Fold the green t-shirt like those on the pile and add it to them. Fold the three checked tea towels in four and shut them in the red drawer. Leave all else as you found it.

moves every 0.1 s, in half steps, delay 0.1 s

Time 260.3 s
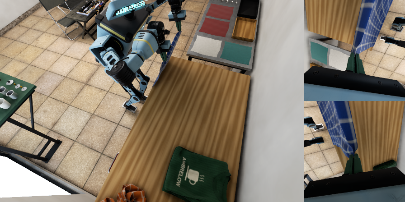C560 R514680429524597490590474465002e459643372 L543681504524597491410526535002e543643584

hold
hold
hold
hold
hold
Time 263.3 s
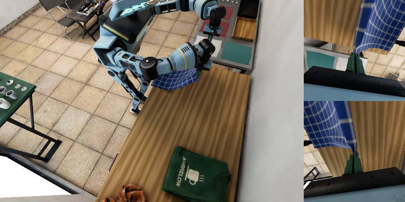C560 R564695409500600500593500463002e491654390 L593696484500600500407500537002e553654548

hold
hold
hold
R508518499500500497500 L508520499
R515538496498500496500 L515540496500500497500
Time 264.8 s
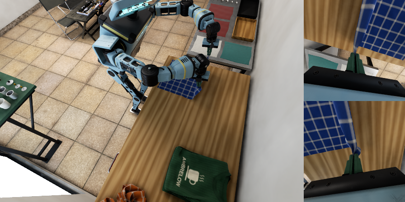C560 R570721407514599494592485463002e489666386 L599721482514599495408515536002e555665553

R439516530496500485500 L439516530493500485500
R429516533493500485500 L431518534496500485500
R433518531493500485500 L435520532495500486500
R440524528495500486500e469502475 L442524529495500486500
R446526527497500488500 L446526527495500486500
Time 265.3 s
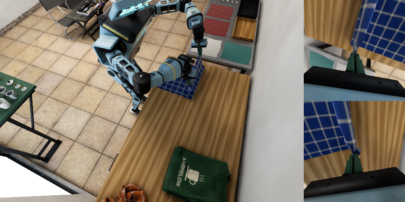C560 R554726415529595488588469465002e478668374 L584727490528595489411531535002e554667571

R447526526495500486500 L447528526497500488500
R449528523494500488500 L451528524497500488500
R452528522495500489500 L454528523497500488500e493512530
R455528522495500489500 L456530523497500488500e494514523
R456528520495500489500 L458530521497500488500e494518518
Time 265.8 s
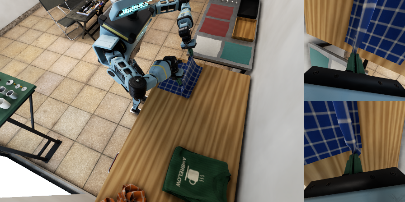C560 R540733422540590484584457466002e472671370 L569734497540590484416543533002e552671581

R459528520495500489500 L460530521495500489500
R460530518495500489500 L462530519495500489500
R466526517495500489500 L466526517497500490500
R468524514496500492500 L469524515497500490500
R472522512497500493500 L473522513499500492500
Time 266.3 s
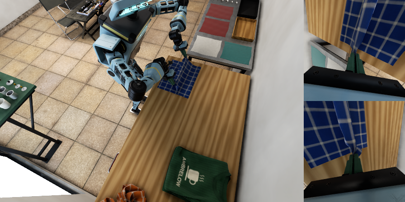C560 R528741427549585480579447469002e471678369 L558742502549585480421553531002e550677585

R476520510497500493500 L477520511497500493500
R486510505 L486512505
R496502502
hold
hold
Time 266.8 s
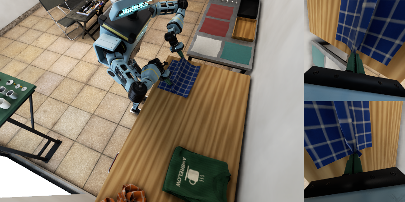C560 R523745429553582479576443470002e471682370 L553746504553582478424557530002e549682586

hold
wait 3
R489506505500500497500e503502502 L492508504500498497500
R476514510498500496500e505510504 L484516508499498494500
R468518514497500493500 L477522511497500493500
R465522514496500492500 L475526511499500492500
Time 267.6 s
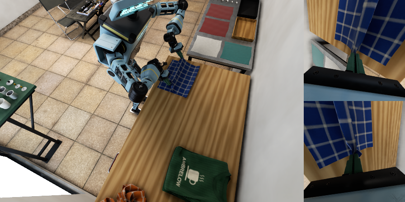C560 R521746430554581479575442470002e471683370 L551748505555581479425559530002e549683586

R462528515496500492500 L471532513497500490500
R463532513496500492500 L472532512497500490500e497530498
R465532514497500493500 L473532513497500493500e496526495
R469532512499500494500 L475532511499500494500
R474528508498500496500 L479528509498500496500
